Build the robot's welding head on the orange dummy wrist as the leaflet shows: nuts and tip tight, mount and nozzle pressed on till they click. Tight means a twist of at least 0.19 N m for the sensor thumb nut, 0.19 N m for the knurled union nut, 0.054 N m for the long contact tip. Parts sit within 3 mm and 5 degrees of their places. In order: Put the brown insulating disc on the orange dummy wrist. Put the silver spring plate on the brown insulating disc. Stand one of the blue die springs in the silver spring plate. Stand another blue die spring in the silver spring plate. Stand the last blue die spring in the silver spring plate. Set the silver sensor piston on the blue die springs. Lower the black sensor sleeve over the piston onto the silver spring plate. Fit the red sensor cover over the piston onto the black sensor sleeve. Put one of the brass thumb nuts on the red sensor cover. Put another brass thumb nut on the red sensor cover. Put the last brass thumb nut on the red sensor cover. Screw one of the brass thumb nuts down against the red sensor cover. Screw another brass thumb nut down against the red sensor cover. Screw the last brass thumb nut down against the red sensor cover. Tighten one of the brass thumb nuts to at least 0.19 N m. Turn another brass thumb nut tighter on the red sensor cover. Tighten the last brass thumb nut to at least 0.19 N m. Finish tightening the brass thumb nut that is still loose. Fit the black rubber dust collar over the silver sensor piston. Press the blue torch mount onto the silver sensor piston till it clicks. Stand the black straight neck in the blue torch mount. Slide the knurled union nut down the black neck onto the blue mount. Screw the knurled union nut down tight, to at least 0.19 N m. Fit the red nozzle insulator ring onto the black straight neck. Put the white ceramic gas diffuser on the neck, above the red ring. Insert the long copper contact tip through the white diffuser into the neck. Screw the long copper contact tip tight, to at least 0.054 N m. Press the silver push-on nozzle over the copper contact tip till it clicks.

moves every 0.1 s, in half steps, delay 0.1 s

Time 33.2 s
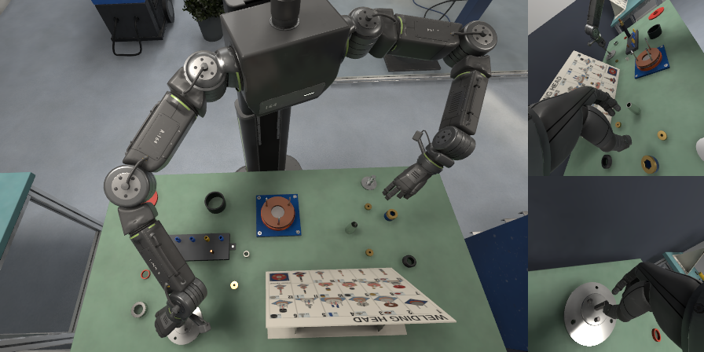C563 R432715242500600500417500444012t513522605i513556605m505537563r492533556l482533550e421634315 L594684332500600500581500559043t513488604i520432605m505433605r491466556l482468550e637622412

R497516505
R495532510500502500500
R495542510
R495538507
R498526504
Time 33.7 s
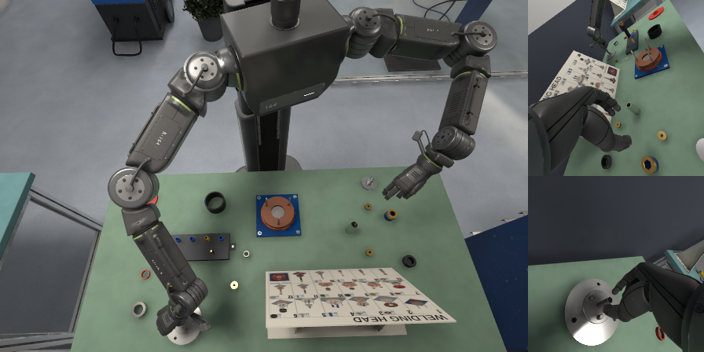C563 R432720243500600500417500444012t513522605i513556605m505537563r492533556l482533550e422636315 L594684332500600500581500559043t513488604i520432605m505433605r491466556l482468550e637622412

hold
hold
Rt500504500i500497500
Rt500506500i501495500
Rt500506500i501495500
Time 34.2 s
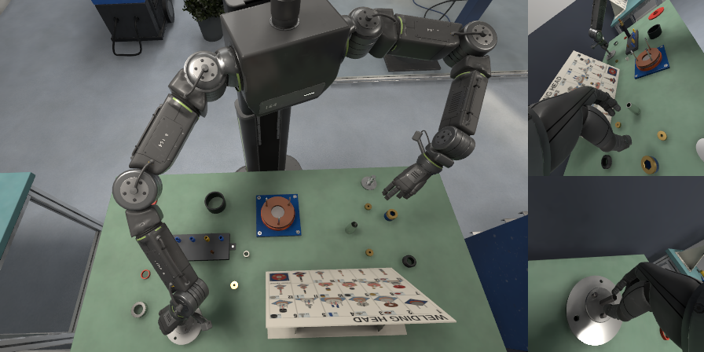C563 R431723243500600500417500444009t513524605i513555606m505537563r492533556l482533550e423638315 L594684332500600500581500559043t513488604i520432605m505433605r491466556l482468550e637622412

Rt500506500i501494500
Rt500506500i500495500
Rt500501500i500495500
Rt500503499i500498499
Rt500508497i501493497m500500499r500500499l500500499
Rt501513496i502490496m500500497r500500497l500500498
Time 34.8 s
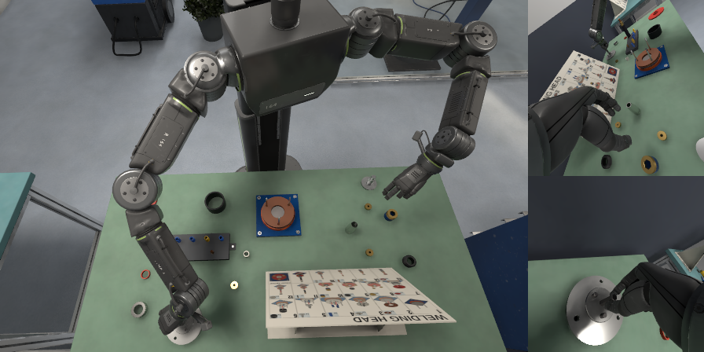C563 R431723243500600500417500444002t513529605i513549606m505537563r492533556l482533550e423638315 L594684332500600500581500559043t513488604i520432605m505433605r491466556l482468550e637622412

Rt501515495i502488496l501500498
Rt501514495m500500497l501501498
Rm500500497r500500498l501501498
Ri502488495r500500498
Rm500500497r500500498l500500498
hold
